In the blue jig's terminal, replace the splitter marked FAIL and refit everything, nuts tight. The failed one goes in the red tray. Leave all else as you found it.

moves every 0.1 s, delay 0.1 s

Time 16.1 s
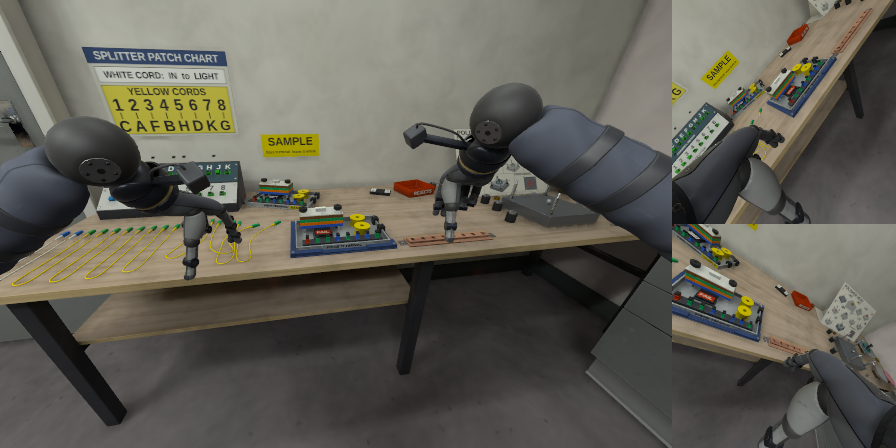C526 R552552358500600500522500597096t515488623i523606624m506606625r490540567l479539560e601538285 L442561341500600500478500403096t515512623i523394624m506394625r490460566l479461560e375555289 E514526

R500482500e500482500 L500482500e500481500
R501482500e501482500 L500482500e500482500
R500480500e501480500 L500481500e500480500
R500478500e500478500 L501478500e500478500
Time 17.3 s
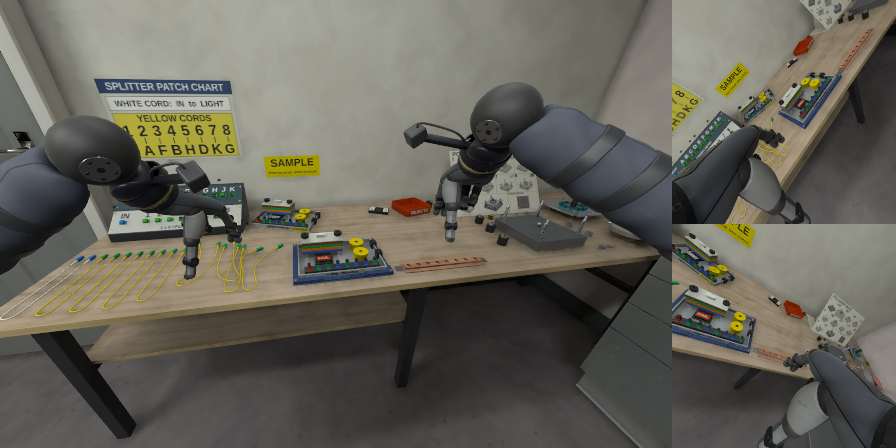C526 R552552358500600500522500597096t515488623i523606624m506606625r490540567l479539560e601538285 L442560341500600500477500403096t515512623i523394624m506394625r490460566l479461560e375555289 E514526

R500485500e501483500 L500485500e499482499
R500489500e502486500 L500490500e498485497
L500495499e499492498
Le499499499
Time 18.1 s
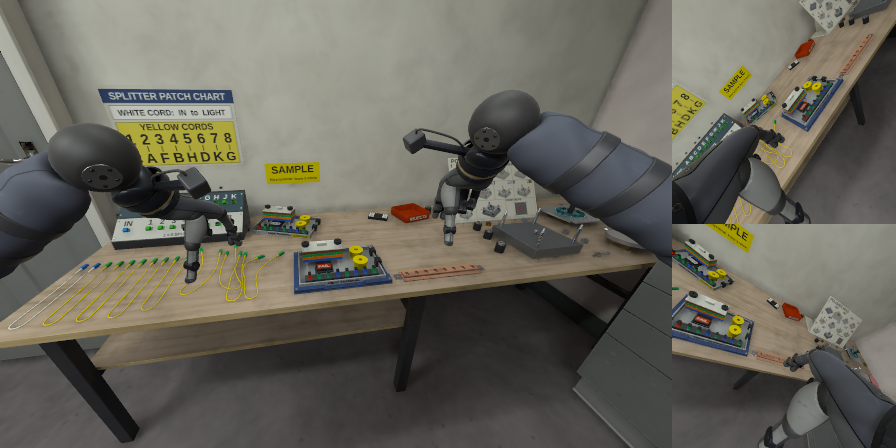C526 R552555358500600500522500597096t515488623i523606624m506606625r490540567l479539560e601540285 L442563341500600500477500403096t515512623i523394624m506394625r490460566l479461560e374557288 E514526

R510512486500496500500t500511501i500485501m500488500 L506519500500508500500t500489501i501515501m500512500
R518521478500494500500t500512501i501486501m500488500 L510532499500512500500t500488501i500514501m500512500
R522527472500491500500t500512500i501489500m500488500 L513541499500515500500t500488500i500511500m500512500
R525531468500490500500t500511500i500489500m500488500 L513545499500518500500t500489500i500511500m500512500
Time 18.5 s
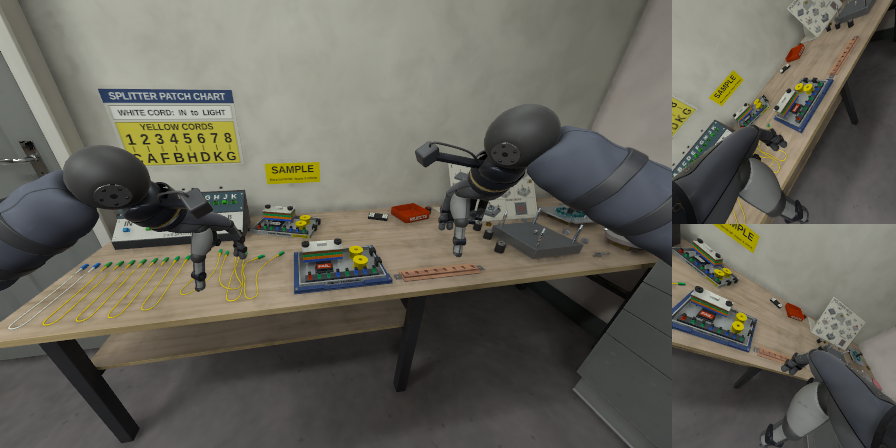C526 R557561351500600500515500599079t515499624i524591626m506595625r490540567l479539560e613548278 L445573341500600500464500407079t515501624i524409626m506405625r490460566l479461560e372561283 E514526

R526531467500490500500t500513500i500489500m500488500 L513546499500518500500t500487500i500511500m500512500
R526532467499490500500t500514500i500489500m500488500 L513546500500518500500t500486500i500511500m500512500
R525532467499490500500t500512500i500495500m500489500 L512543500501516499500t500488500i500505500m500511500
R525532467500490501500t500503500i500495500m500495500e527517450 L509533500501512499500t500497500i500505500m500505500
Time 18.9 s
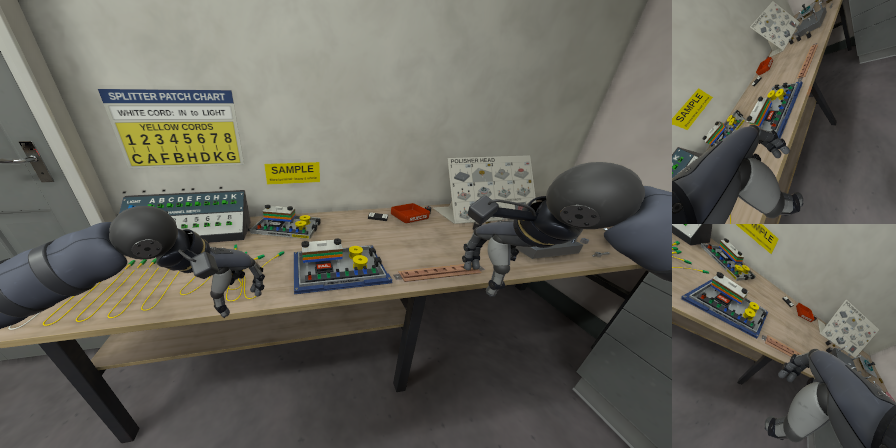C526 R568575337501600500500500600050t515514624i524578626m506580625r490540567l479539560e627558260 L451594341499600500440499420050t515486624i524422626m506420625r490460566l479461560e370564280 E514526

R526532466500489501500t500502500m500496500 L507522499500509500500t500498500m500504500
R526532466499489500500t500502500r500500499 L504511499t500498500
R525532467499490500500t501514498i499493499m500492498r500500497l500501498 Lt501486498i499507499m500508498r500500498l500500498
R524531469500491500500t500503500i500498500m500498500r500500499l500500499 Lt500497500i500502500m500502500r500500499l501500500
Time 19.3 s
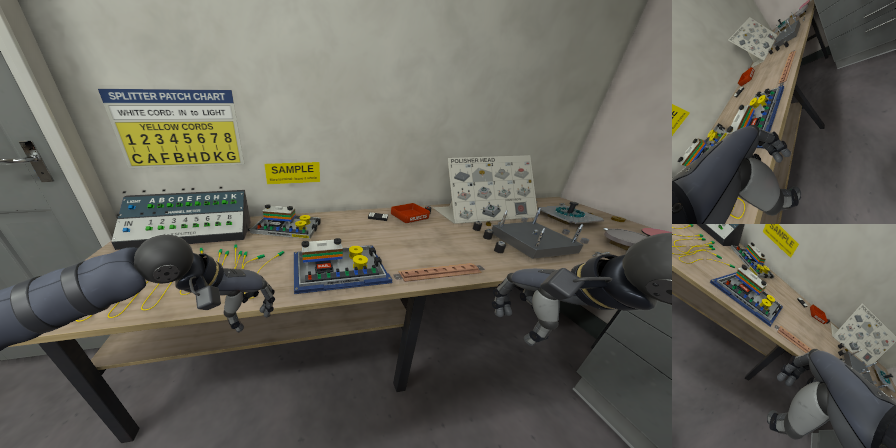C526 R580590322500600500484500599041t515518624i524574626m506575625r490540566l479539560e636564236 L453602341500600500432500427041t515482624i524426626m506425625r490460566l479461560e370565280 E514526

R522528471500491500500t500499500i500501500m500501500 Lt500501500i500499500m500499500
R517521477500493500500t499494501r500500501l500500501 Lt499506501r500500501l500500501
R512515485500495500500
R506508493
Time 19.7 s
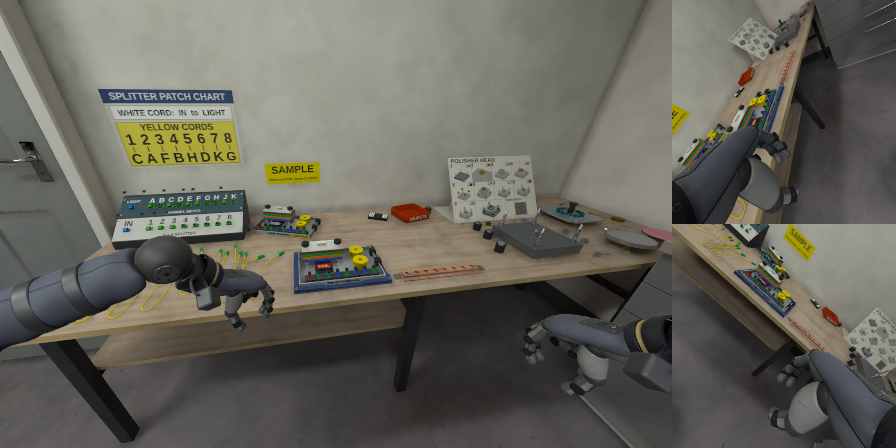C526 R588601311500600501472499596039t515520624i524574625m506574625r490540566l479539559e637564219 L453602341500600500432500426039t515480624i524426625m506426625r490460566l479461560e370565281 E514526

hold
hold
hold
E498502
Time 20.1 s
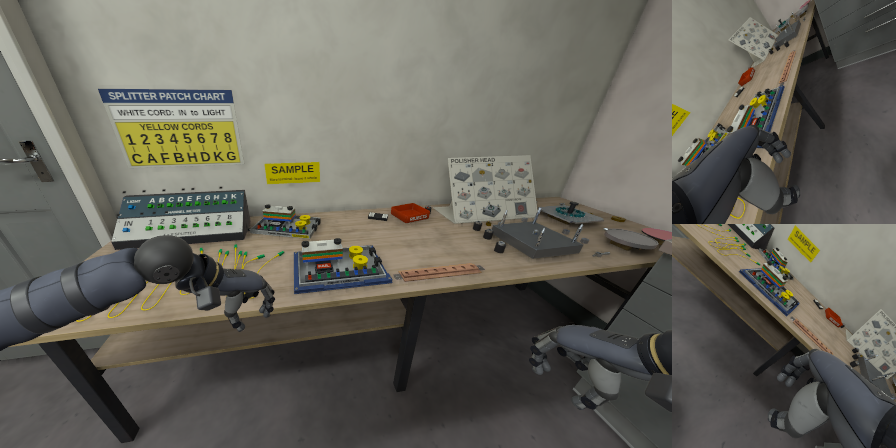C526 R589602310500600501471499596040t515519625i524574625m506574625r490540566l478539560e637564218 L453602341500600500432500426040t515481625i524426625m506426625r490460566l478461560e370565280 E514526

E481514
E452536
E421559
E405572
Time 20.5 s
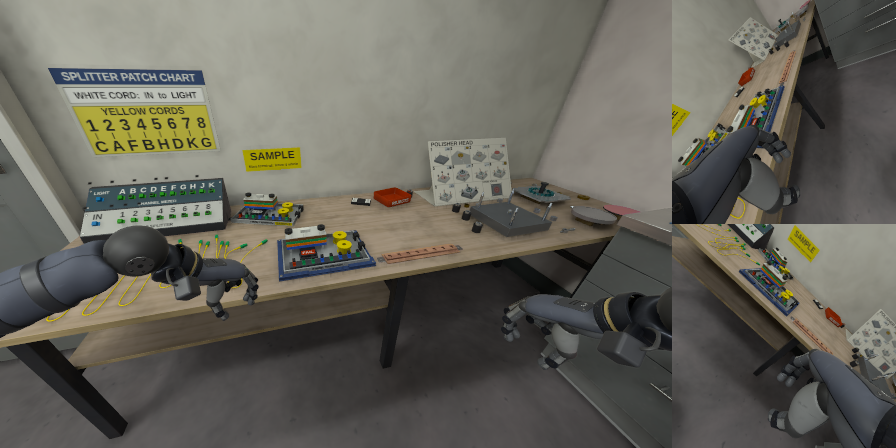C533 R575599324500600501456499590040t515519625i524574625m506574625r490540566l478539560e637561241 L435599333500600500445500416040t515481625i524426625m506426625r490460566l478461560e363563259 E504533

E409569
E435549
hold
hold
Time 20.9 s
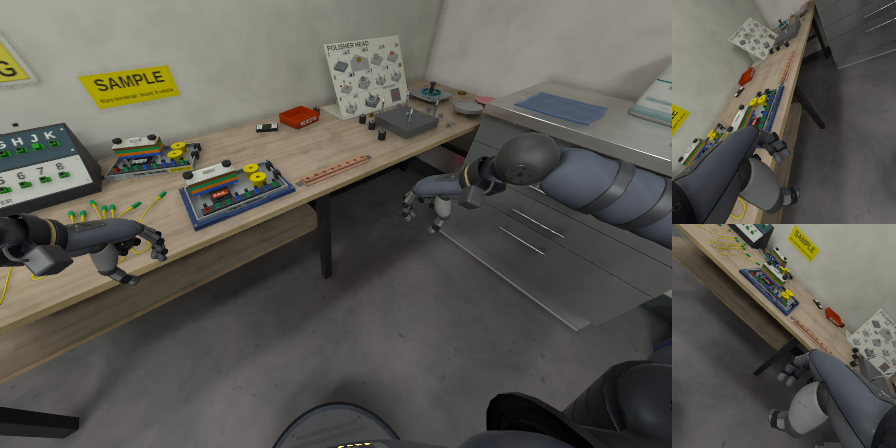C547 R541594345500600501430499571040t515519625i524574625m506574625r490540566l478539560e626556286 L406594309500600500474500403040t515481625i524426625m506426625r490460566l478461560e361558217 E486547

hold
hold
hold
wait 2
B500500495
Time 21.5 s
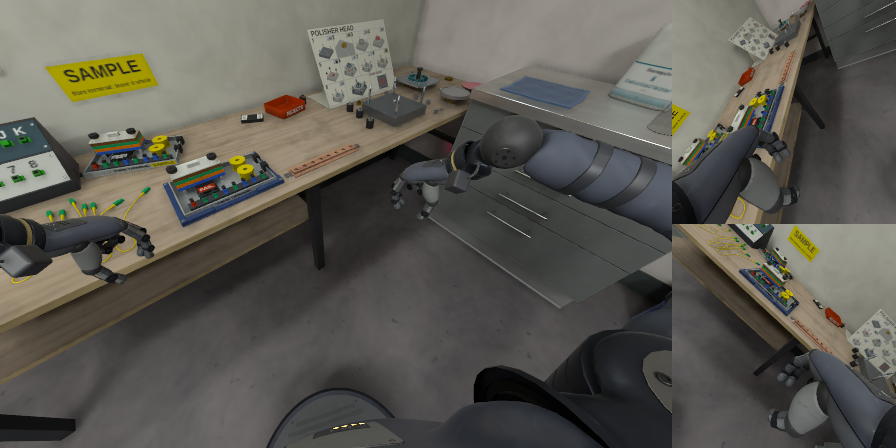C548 R539594346500600501429499570040t515519625i524574625m506574625r490540566l478539560e625556289 L404594308500600500476500403040t515481625i524426625m506426625r490460566l478461560e361557215 E485548

B500500484
B500500470
R502500500 L501500501500501500500 B500500457
B500500445
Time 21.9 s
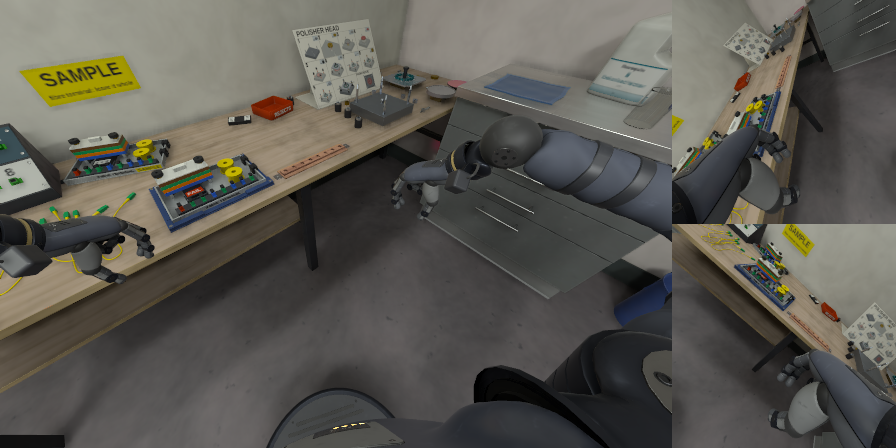C548 R539594346500600501429500570040t515519625i524574625m506574625r490540566l478539560e625556289 L404594308500600500475500403040t515481625i524426625m506426625r490460566l478461560e361557215 E485548

R502500499 B500500436
L501499500 B500500431
L501499500 B500500428
B500500427
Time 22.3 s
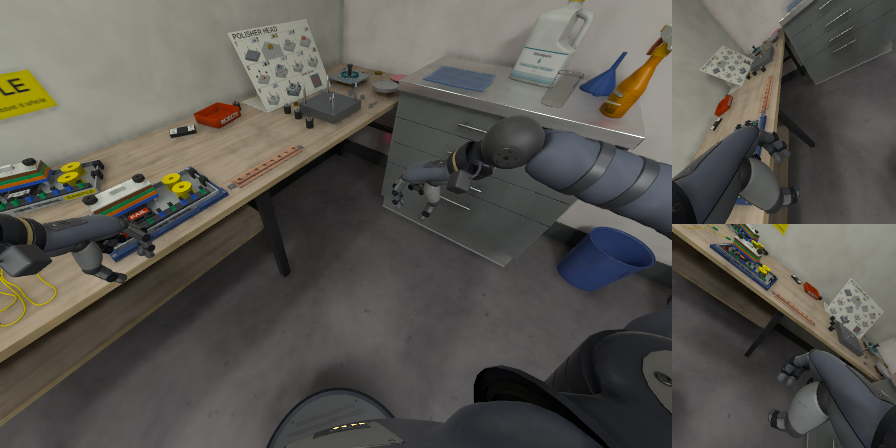C548 R539594346500600501429500570040t515519625i524574625m506574625r490540566l478539560e625556288 L405594308500600500475500403040t515481625i524426625m506426625r490460566l478461560e361557215 E485548

B500500429
B500500435
B500500443
B500500453
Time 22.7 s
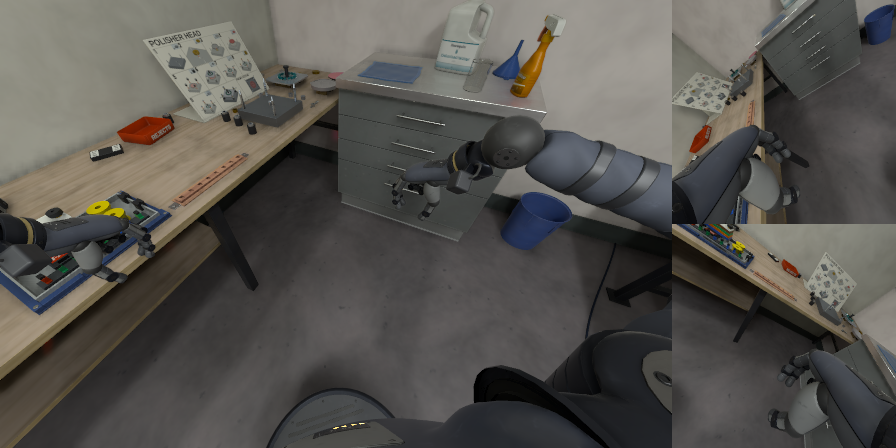C548 R539594346500600501429499570040t515519625i524574625m506574625r490540566l478539560e625556288 L405594308500600500475500403040t515481625i524426625m506426625r490460566l478461560e361557215 E485548

B500500465
R499500500 L499500499 B500500478
hold
R498500500 L499500499
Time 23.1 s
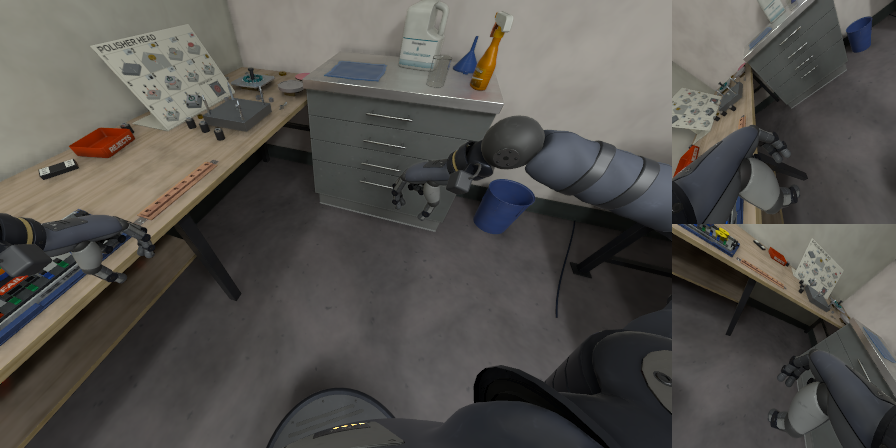C548 R539594346500600501428499570040t515519625i524574625m506574625r490540566l478539560e625556288 L404594308500600500475500403040t515481625i524426625m506426625r490460566l478461560e361557215 E485548

hold
hold
L500500500
hold
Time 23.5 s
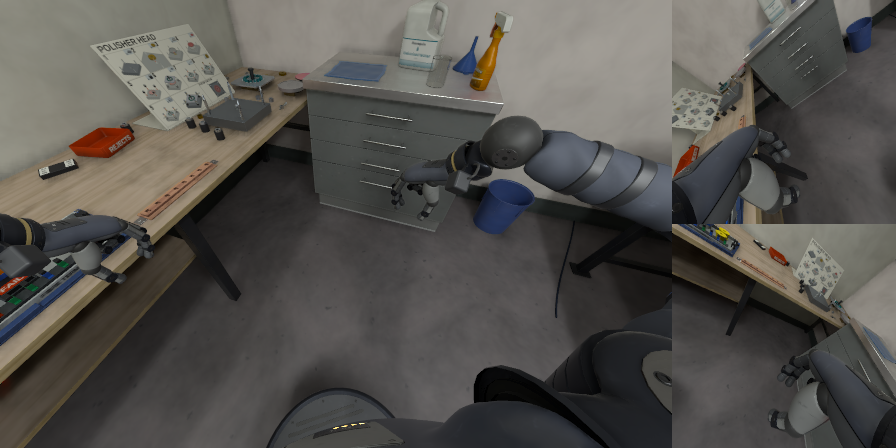C548 R539594346500600501429500570040t515519625i524574625m506574625r490540566l478539560e625556288 L404594308500600500475500403040t515481625i524426625m506426625r490460566l478461560e361557215 E485548

R500499500
hold
hold
hold
B503500500
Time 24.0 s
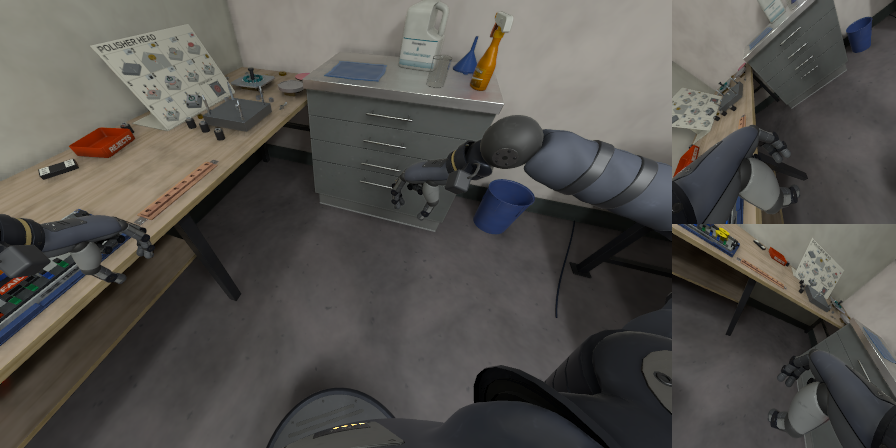C548 R539594346500600501429499570040t515519625i524574625m506574625r490540566l478539560e625556288 L404594308500600500475500403040t515481625i524426625m506426625r490460566l478461560e361557215 E485548

B512500500
B524500501
B536500501
B545500501
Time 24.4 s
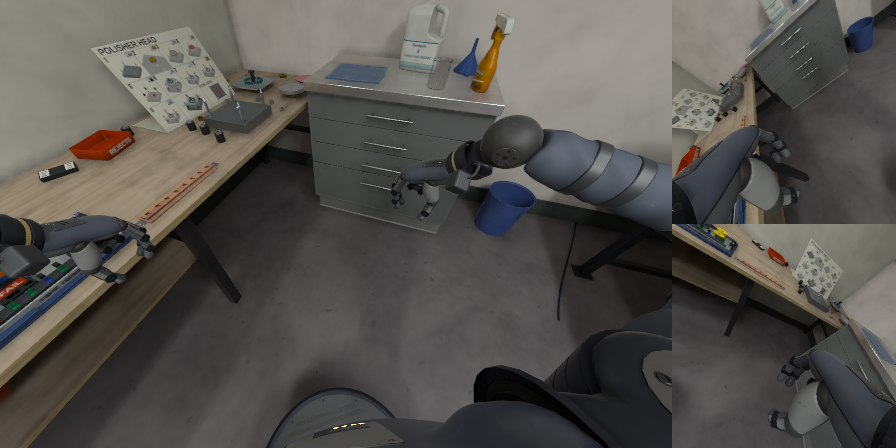C548 R539593346500600501429499570040t515519625i524574625m506574625r490540566l478539560e624556292 L404594308500600500475500403040t515481625i524426625m506426625r490460566l478461560e360557218 E485548

B553500501
B559500502
B563500502
B565500502
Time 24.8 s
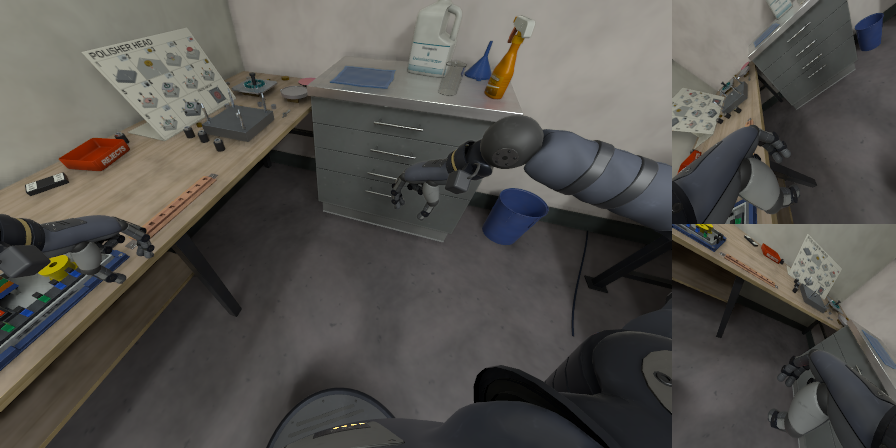C548 R539594346500600501429499570040t515519625i524574625m506574625r490540566l478539560e624556292 L404594308500600500475500403040t515481625i524426625m506426625r490460566l478461560e360557218 E485548

B564500502
B561500502
B556500502
B548500502
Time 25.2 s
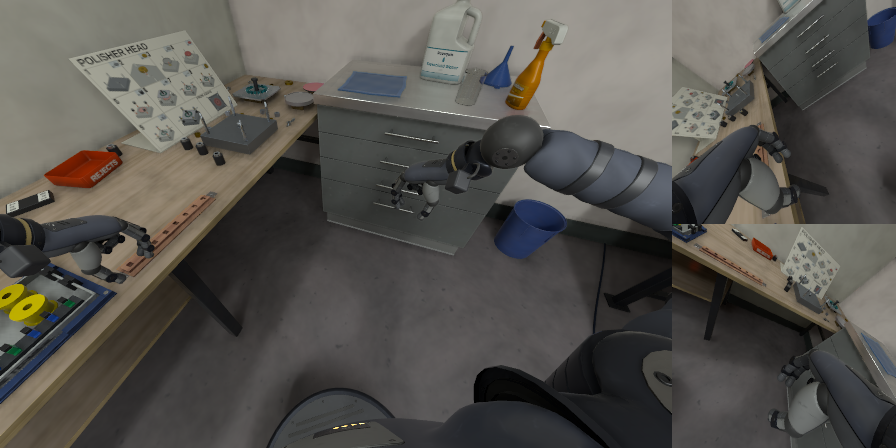C548 R539594346500600500429500570040t515519625i524574625m506574625r490540566l478539560e624556291 L404594308500600500475500403040t515481625i524426625m506426625r490460566l478461560e360557217 E485548

B539500501
B529500501
B517500501
hold
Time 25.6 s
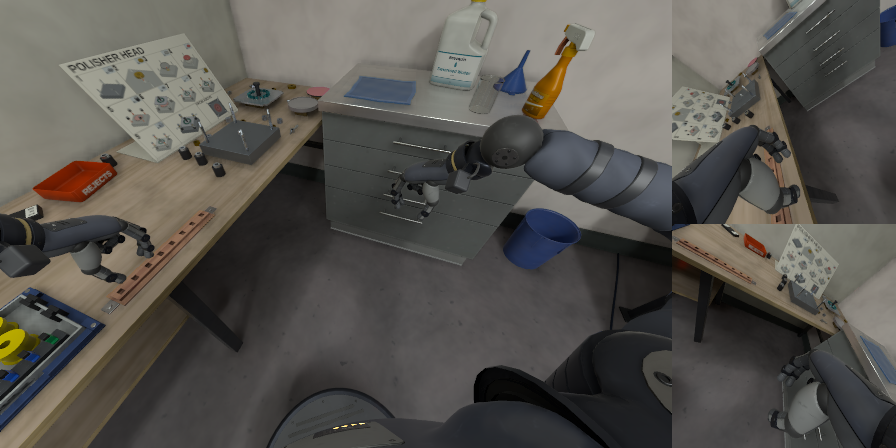C548 R539594346500600500428500570040t515519625i524574625m506574625r490540566l478539560e625556288 L404594308500600499475499403040t515481625i524426625m506426625r490460566l478461560e361557214 E485548

B502500504
B505500511
B509500520
L498502503 B512501528
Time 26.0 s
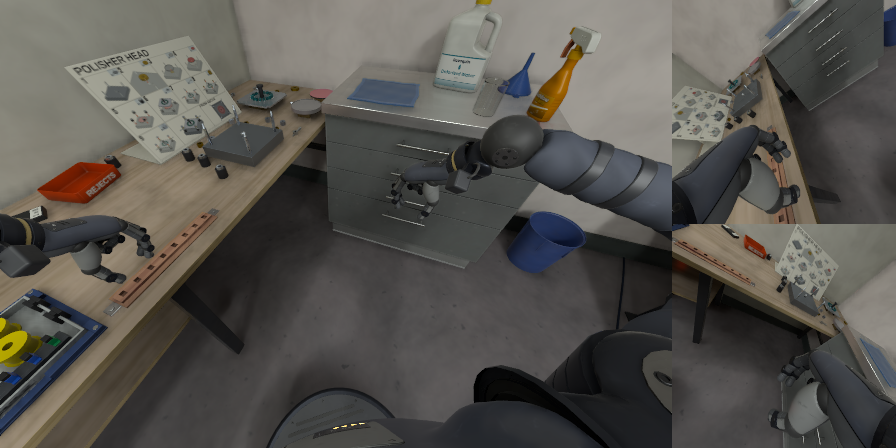C548 R539594346500600501429499570040t515519625i524574625m506574625r490540566l478539560e624556291 L404593308500600500475500403040t515481625i524426625m506426625r490460566l478461560e360557215 E485548

R498501502 B515501535
B518501541
B521501546
L499500500 B524501553
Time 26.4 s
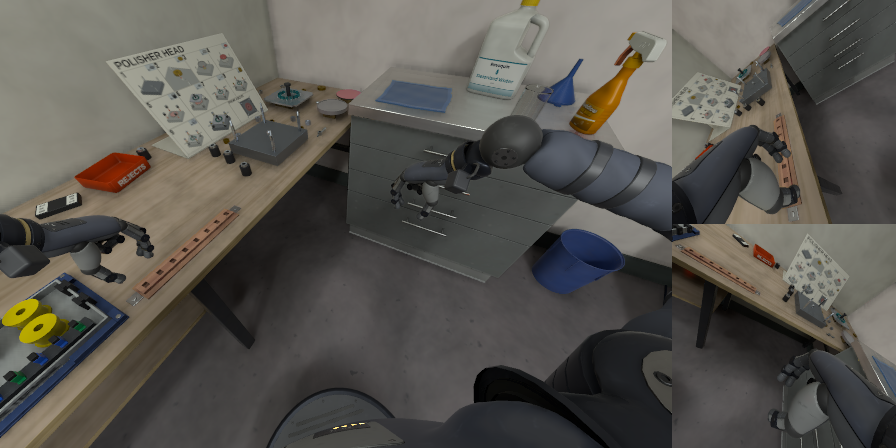C548 R539594346500600501429499570040t515519625i524574625m506574625r490540566l478539560e623556293 L404594308500600500475500403040t515481625i524426625m506426625r490460566l478461560e361557213 E485548

B526502559
B528502564
R498499499 L499500499 B530502567
B532502571
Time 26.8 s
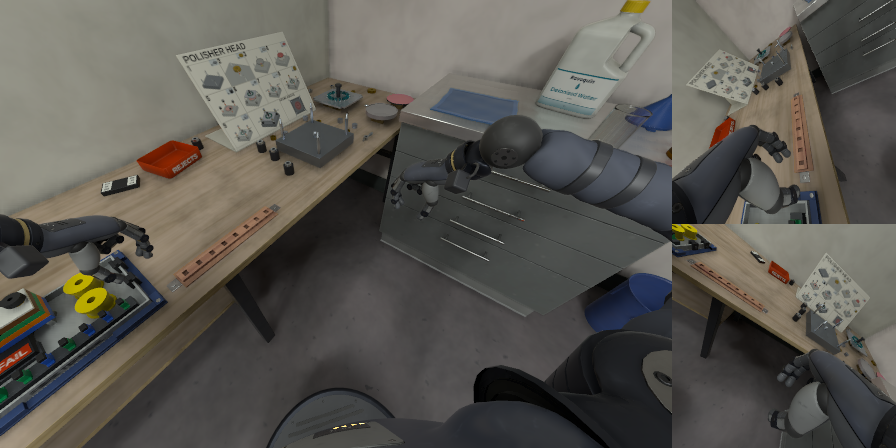C548 R539594346500600500429500570040t515519625i524574625m506574625r490540566l478539560e623556294 L404594308500600500475500403040t515481625i524426625m506426625r490460566l478461560e361557212 E485548

B534503576
B535503579
B536503579
R499500500 B536503580
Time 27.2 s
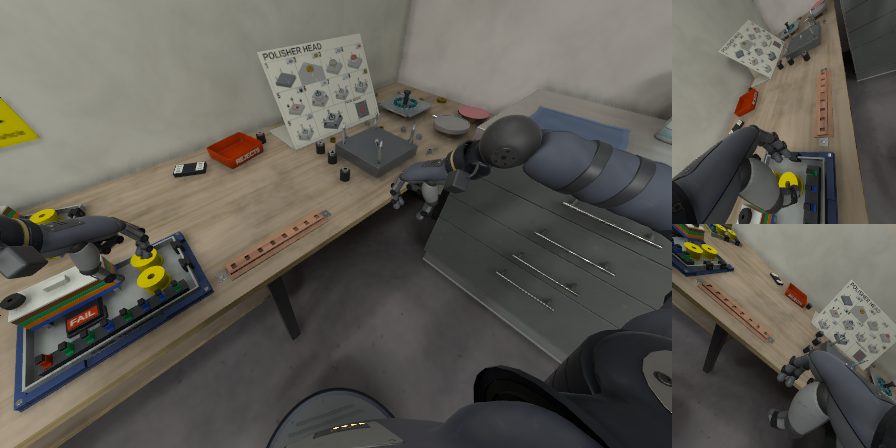C548 R539594346500600500428500570040t515519625i524574625m506574625r490540566l478539560e622556294 L404594308500600500475500403040t515481625i524426625m506426625r490460566l478461560e360557212 E485548

L500500499 B536503581
B536503582
B536503581
B536503580
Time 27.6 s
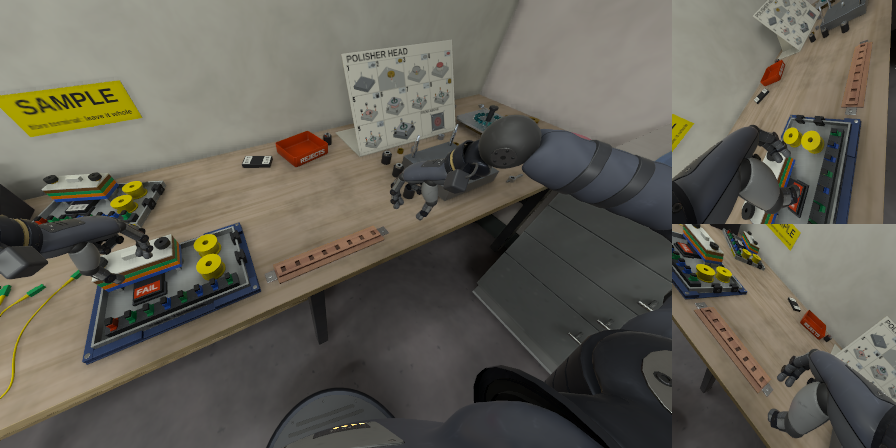C548 R538594346500600500428500570040t515519625i524574625m506574625r490540566l478539560e622556295 L404594308500600500475500403040t515481625i524426625m506426625r490460566l478461560e360557211 E485548

B535503577
B533503574
B531503571
B530503566
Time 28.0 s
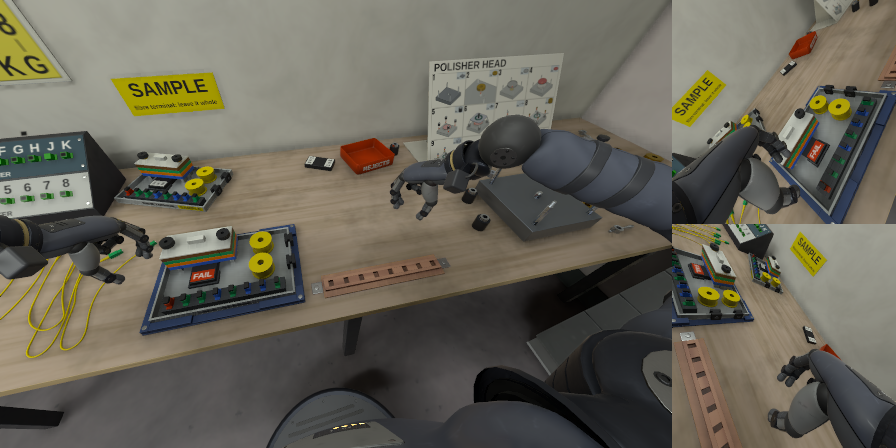C548 R539594346500600500428500570040t515519625i524574625m506574625r490540566l478539560e622556294 L404594308500600500475500403040t515481625i524426625m506426625r490460566l478461560e361557211 E485548

B528502561
B526502556
B523502552
R501499499 B520502546
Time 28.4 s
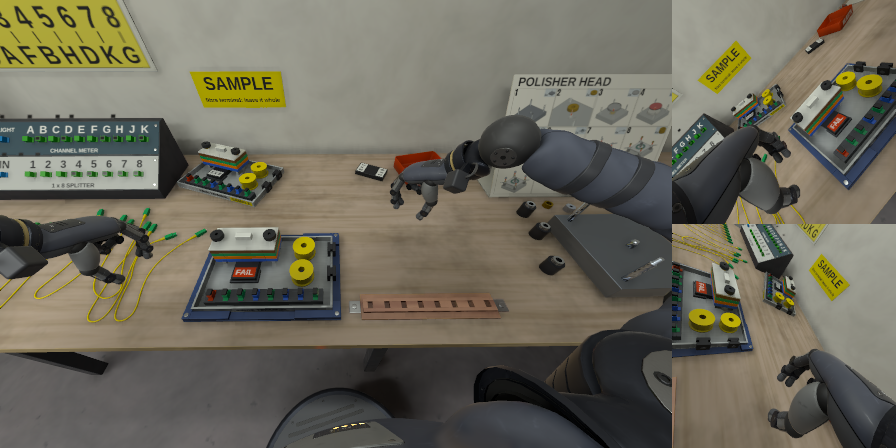C548 R539594346500600500429500570040t515519625i524574625m506574625r490540566l478539560e623556292 L404594308500600500475500403040t515481625i524426625m506426625r490460566l478461560e361557212 E485548

B517502539
L501499500 B514501532
R501500499 B511501525
B508501519
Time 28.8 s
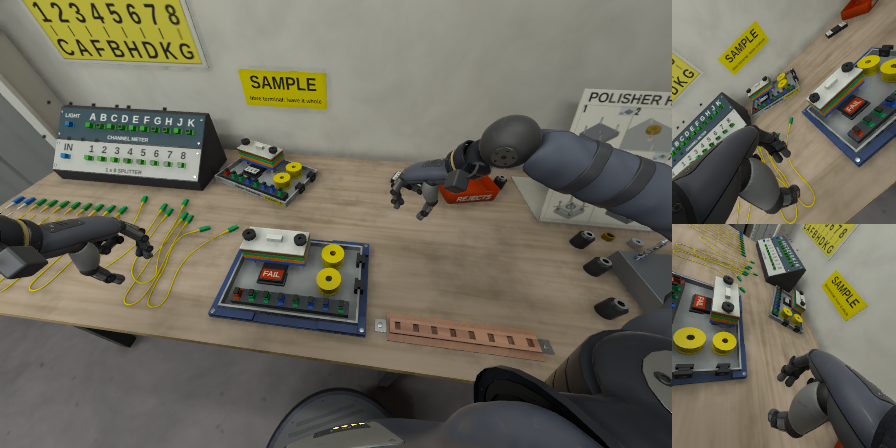C548 R539594346500600500428500570040t515519625i524574625m506574625r490540566l478539560e625556290 L404594308500600500475500403040t515481625i524426625m506426625r490460566l478461560e361557214 E485548

B505501513
R501499499 L501500500
hold
hold
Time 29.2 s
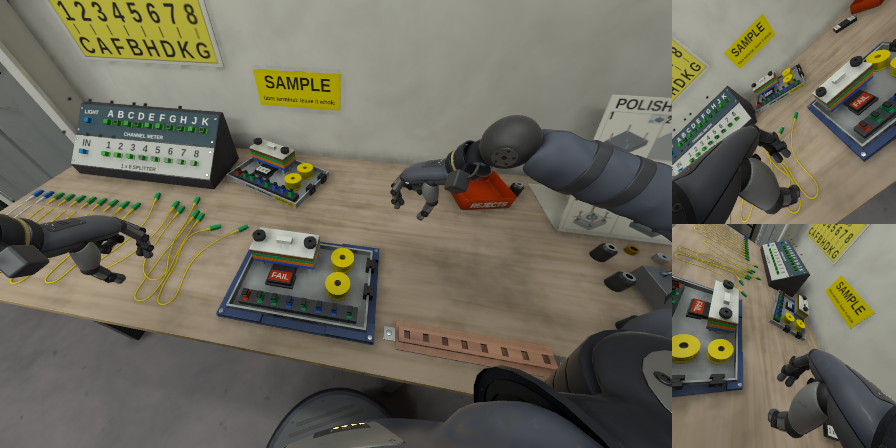C548 R539594346500600500429500570040t515519625i524574625m506574625r490540566l478539560e625556288 L404594308500600500475500403040t515481625i524426625m506426625r490460566l478461560e361557215 E485548

hold
hold
hold
hold
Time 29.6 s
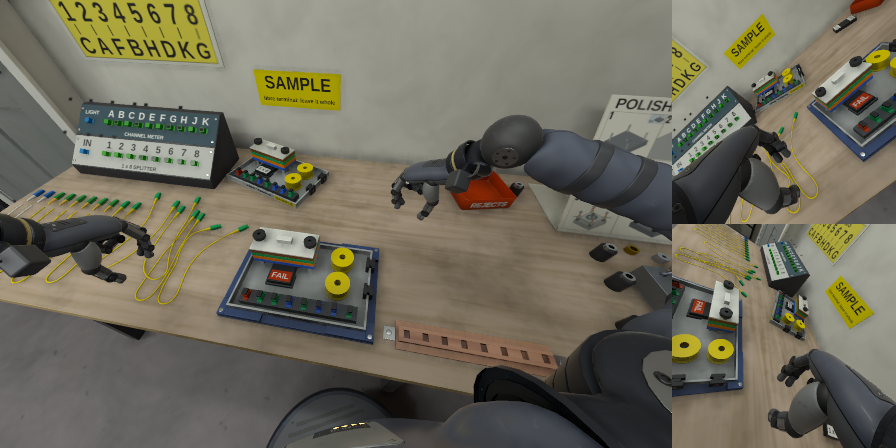C548 R539594346500600501429500570040t515519625i524574625m506574625r490540566l478539560e625556289 L404594308500600500475500403040t515481625i524426625m506426625r490460566l478461560e361557215 E485548

hold
L501500501 B500500500
L507502505500497500500t500501500i500498500m500498500
L515504510500492500500
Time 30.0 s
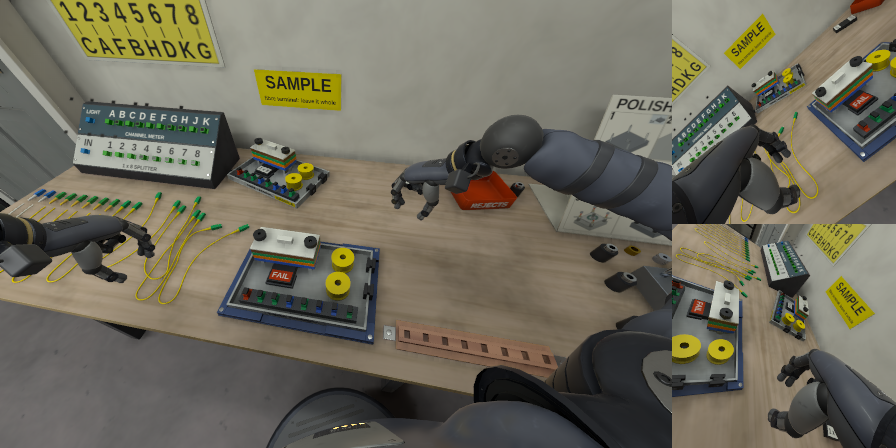C548 R539594346500600501429499570040t515519625i524574625m506574625r490540566l478539560e625556289 L406594309500600500477500403040t515481625i524426625m506425625r490460566l478461560e361558217 E485548

L524506517500488500500t500501500
L531507523500485500500
L536509526500482500500
L538509527500481500500
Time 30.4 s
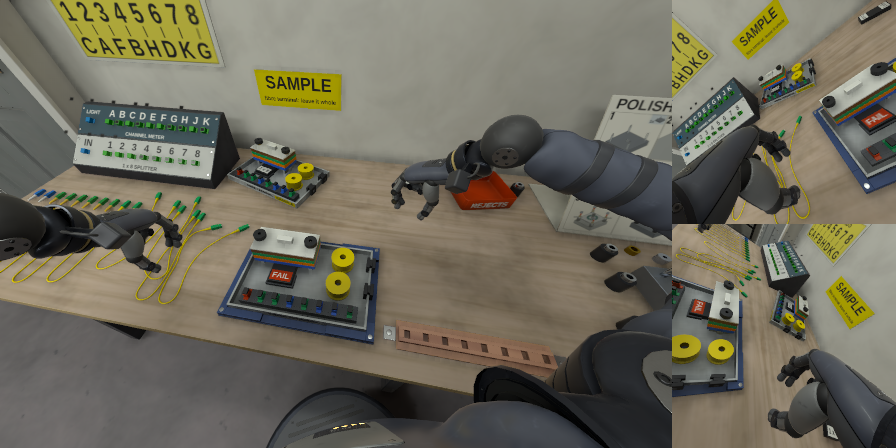C548 R539594346500600501429500570040t515519625i524574625m506574625r490540566l478539560e625556289 L418598318500600499499499400043t515482625i524424626m506424625r490460566l478461560e363564236 E485548

L538509526500481500500
L538509526501481500500e528511561
L538509526501481500500e533510558
L537509526500482501500e536508554
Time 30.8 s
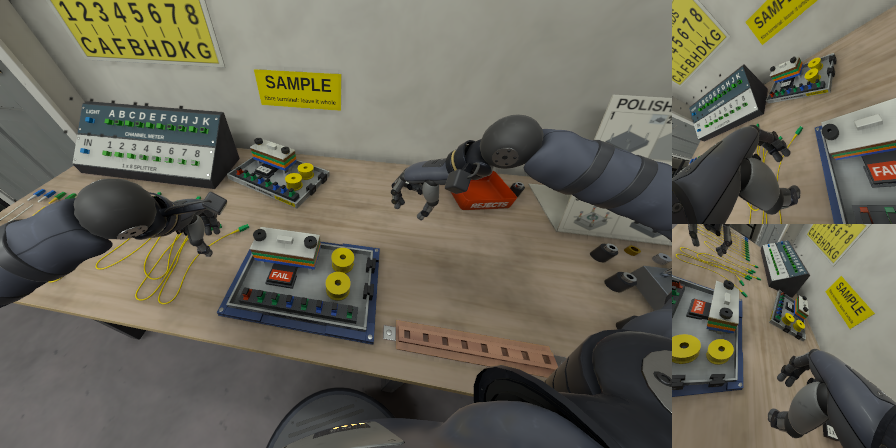C548 R539594346500600501429500570040t515519625i524574625m506574625r490540566l478539560e625556289 L435601330500600500527500404043t515482625i524424626m506424625r490460566l478461560e374570263 E485548

L536509525500483500500
L533508523500484500500
L526507517500487500500
L517505511501491500500
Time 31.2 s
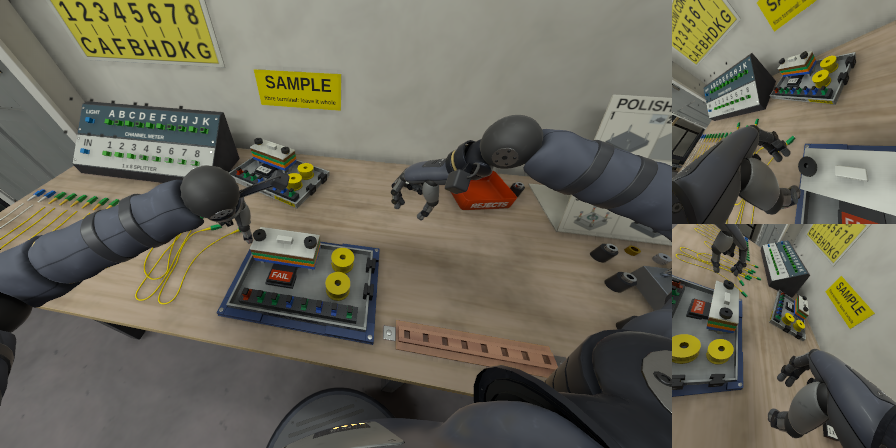C548 R539594346500600501429500570040t515519625i524574625m506574625r490540566l478539560e625556288 L448605340500600500549500413043t515482625i524424626m506424625r490460566l478461560e390573281 E485548

L508502505
L502500501500499500500
hold
L500500500
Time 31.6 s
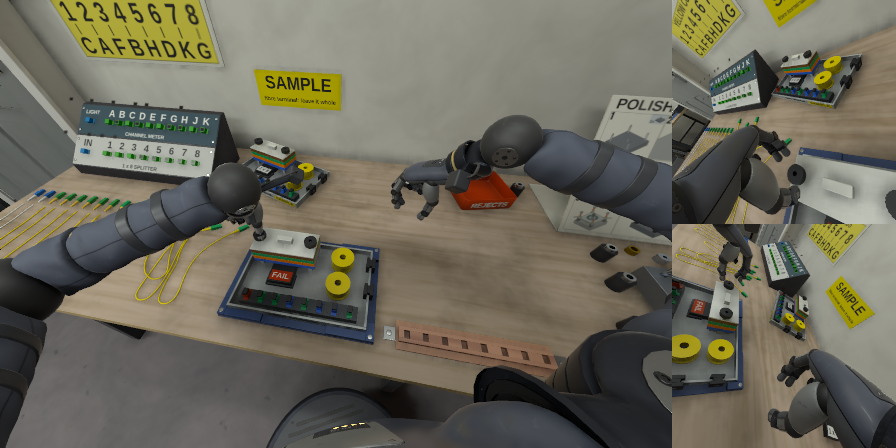C548 R539594346500600501429499570040t515519625i524574625m506574625r490540566l478539560e625556289 L451606342500600500553500415043t515482625i524424626m506424625r490460566l478461560e393573283 E485548

hold
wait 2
L500507500t500494500i500505500m500505500
L500513500
L499515500t500494500i500505500
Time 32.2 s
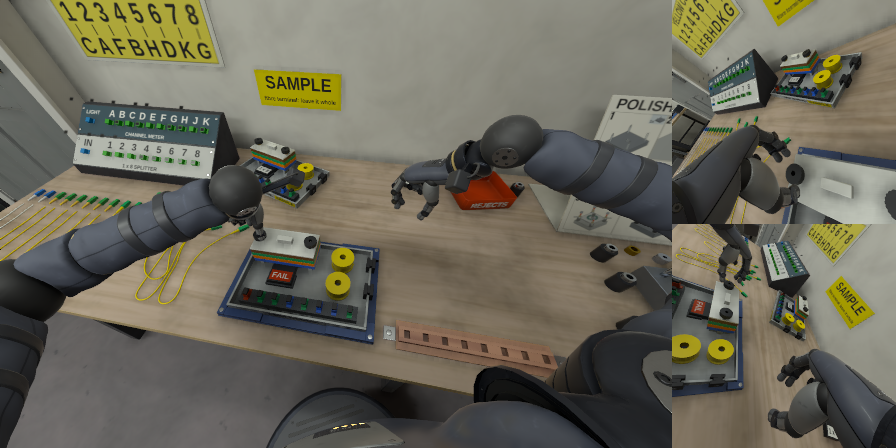C548 R539594346500600501429499570040t515519625i524574625m506574625r490540566l478539560e625556289 L451609342500600500553500415035t515478625i524428626m506427625r490460566l478461560e393575283 E485548

L499512500t500495500i500505500m500505500
L500508500t500495500i500505500
L500504500t500501500i500506500m500505500
Li500506500m500505500
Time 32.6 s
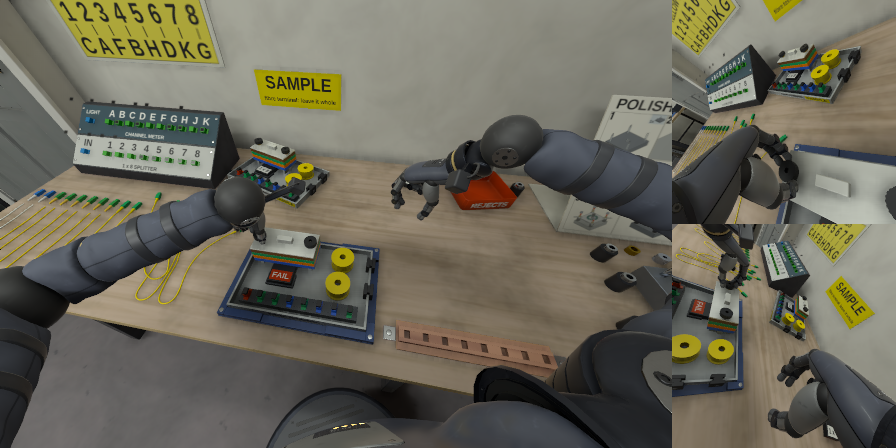C548 R539594346500600501429499570040t515519625i524574625m506574625r490540566l478539560e625556289 L451612342500600500553500415026t515474625i524433626m506433625r490460566l478461560e393577282 E485548

Li500501499
L500501500m500505500
Li500498500m500505500
Lt501491498i499505500m500503499r500500499l500500499
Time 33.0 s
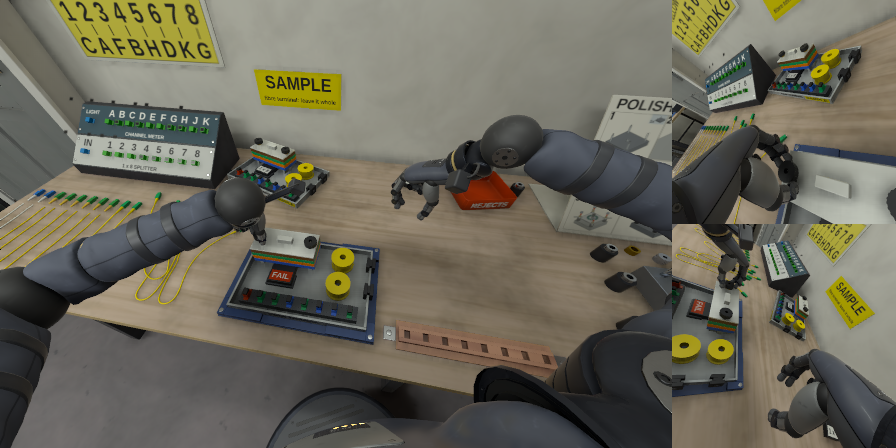C548 R539594346500600501429499570040t515519625i524574625m506574625r490540566l478539560e625556289 L450612342500600500553500415026t515477625i524434625m506437626r490460566l478461560e393577282 E485548

L500500500500496500500t501485497i499508499m500504498r500500497l501500497
L501500500500477500500t501487497i499507498m500503498e516494514
L501500500500457500500t501486497m500504498r500500497l501499497e528478526
L501501500499448500500t502485496i499507498m500506497r500500497l501499497e531456530
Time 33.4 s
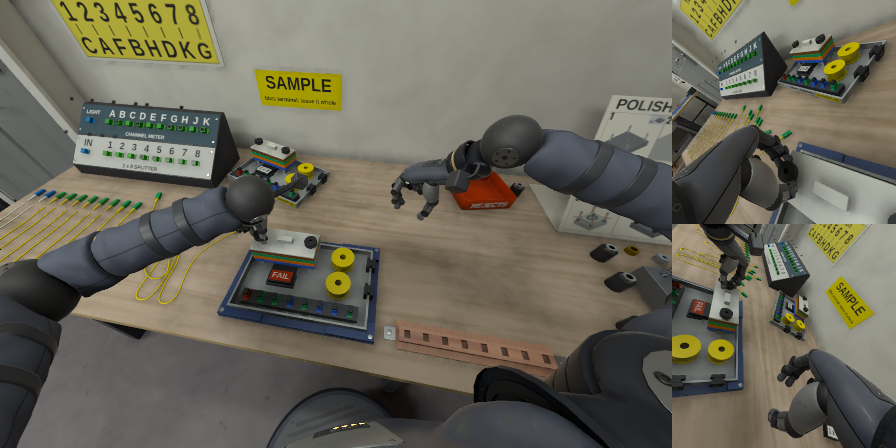C548 R539594346500600501429500570040t515519625i524574625m506574625r490540566l478539560e625556289 L451613342501600500577500437023t514474624i524436625m506437625r490460563l479461557e400573288 E485548

L500500500500449500500t503483496i499508498m500508497e530446526
L499499500500467501500t504481495i499509498m500509497r500500497l500500498e521464515
Lt504479494i498510497m500510496r500500497l500500498
Lt504482495i498510497m500509497l500500498
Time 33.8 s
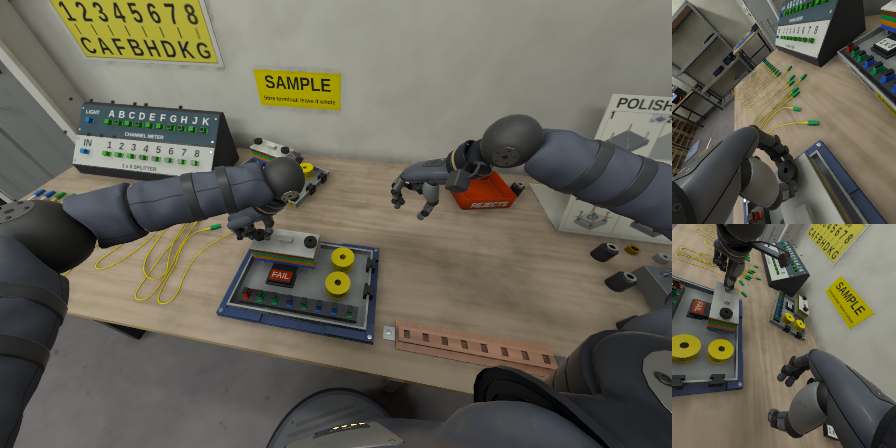C548 R539594346500600501428499570040t515519625i524574625m506574625r490540566l478539560e625556288 L450612342500600500598500480022t514474624i524436625m506437625r491460560l479460554e408558295 E485548

Lt503485496i499508498m500507497r500499497l500499498
Lt502488497i499506498m499505498r500499498
Lt500495499i500502499m500502499r500500501l500500501
L499500501t499500500i500499500m500499500e501494501
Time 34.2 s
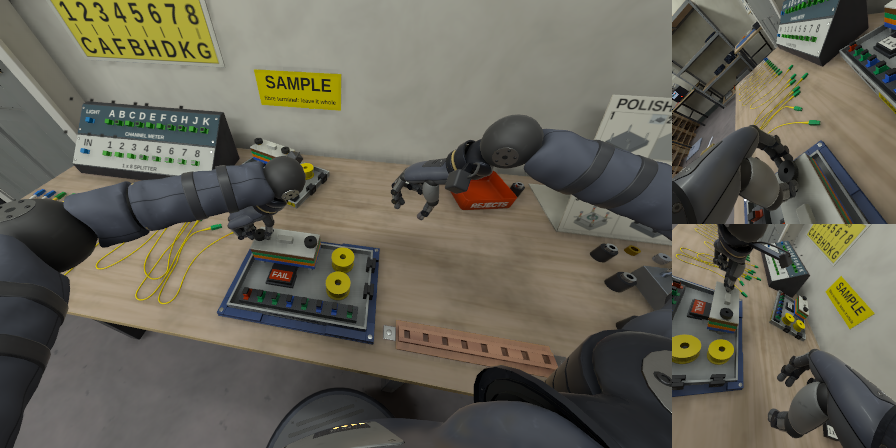C548 R539594346500600501429499570040t515519625i524574625m506574625r490540566l478539560e625556289 L450612342500600500598500480023t515474624i524436625m506437625r491459557l479459552e408558295 E485548

L497500501t500502500i500498500m500498500e499489500
L496500501t500503500i500497500m500497500e497490499
L494501501t500503500i500496500m500496500e497493499
L492501502t500504500i500494500m500493500r500500502l500500502e496493498
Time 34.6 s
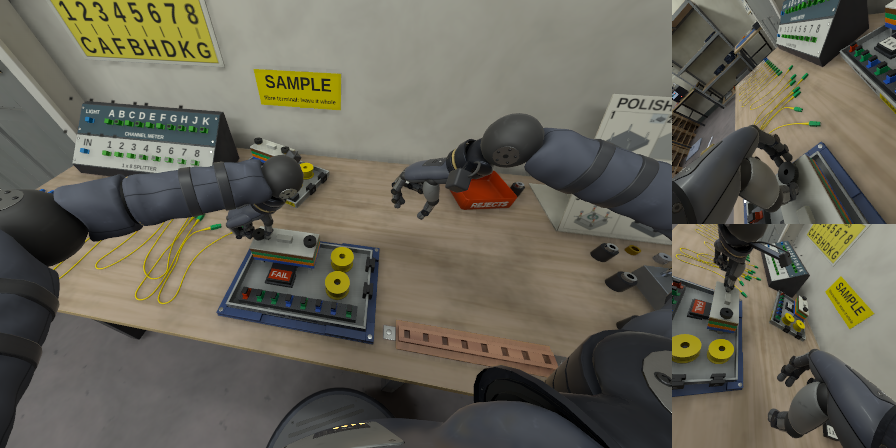C548 R539593346500600501429499570040t515519625i524574625m506574625r490540566l478539560e625556289 L449612342500600500598500480031t514479625i524433625m506433625r491460559l479460553e407554295 E485548

L494501507500504500500t501502499r500502503l500500503e498489499
L495501513500510500500r500502503l500500503e499484499
L493500515500512500500t502496499r500500502l500500503e498482498
L489500513500512500500t503493500r500500502e494486496
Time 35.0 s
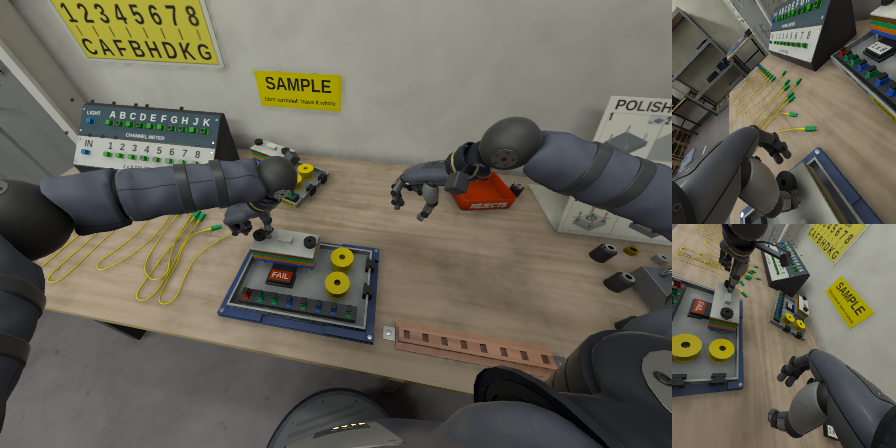C548 R539594346500600501429499570040t515519625i524574625m506574625r490540566l478539560e625556289 L447613347500600500595500469045t515488624i524428625m506428625r491461562l478460557e406548294 E485548

L486500509501512500500t501490500l500500502
L485500503500513500500t499489499r499500502
L486500496500513500500t496490499r499499502l500501502
L490500492500513500500l500501501
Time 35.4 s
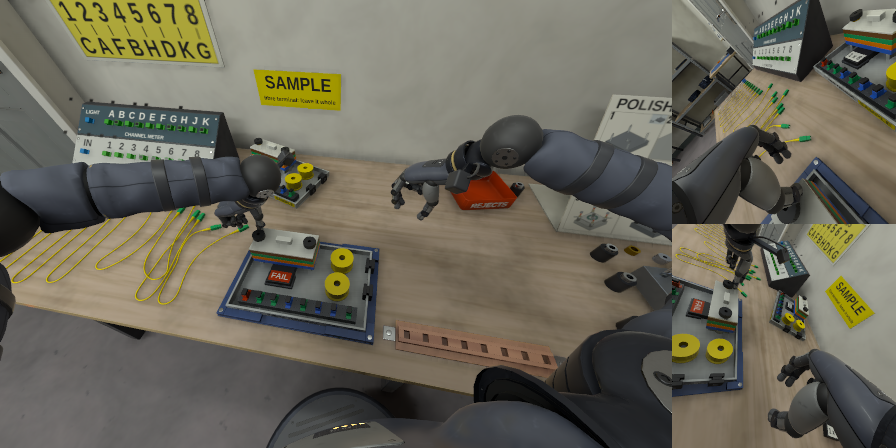C548 R539594346500600500429500570040t515519625i524574625m506574625r490540566l478539560e625556288 L442613348500600500588500452034t520476624i524428625m506428625r490461565l478460559e400546290 E485548

L497500489500513500500t494498500
L503500488500513500500t495502501r500499501
L508501489500513500500t496505501l501500500
L512501490500513501500t497507501
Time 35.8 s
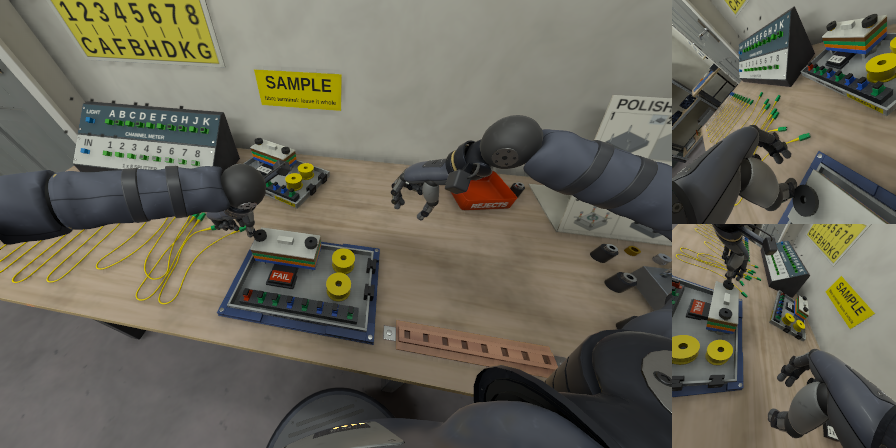C548 R539594346500600501429500570040t515519625i524574625m506574625r490540566l478539560e625556289 L442613344500600500577500437029t513472623i524428625m506428625r490460566l478461560e395545286 E485548

L516500495500513500500t500509501
L518500500500512500500t502510501
L517500506500512500500t504509501
L515499511500513500500t506505501
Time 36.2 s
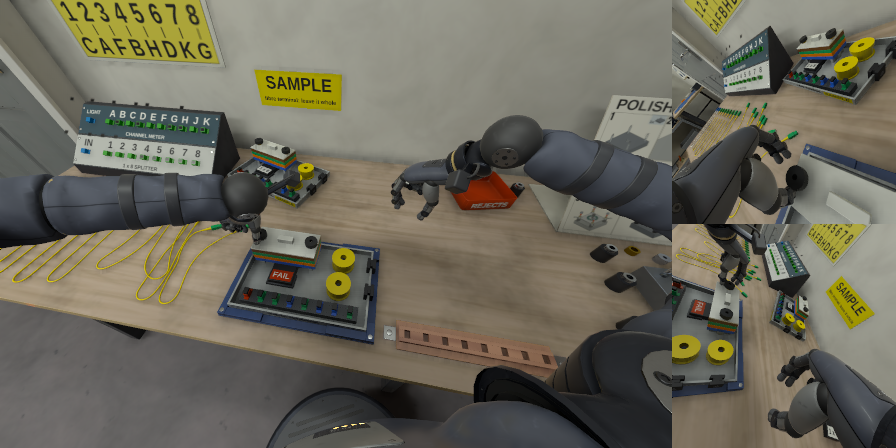C548 R539594346500600501429499570040t515519625i524574625m506574625r490540566l478539560e625556289 L448613344500600500564500423040t509483624i524428625m506428625r490460566l479461560e395545287 E485548

L510499515501513500500t508501501
L505500518501512500500t508496500
L498500517500512500500t506492500
L493500515500512499500t503490499
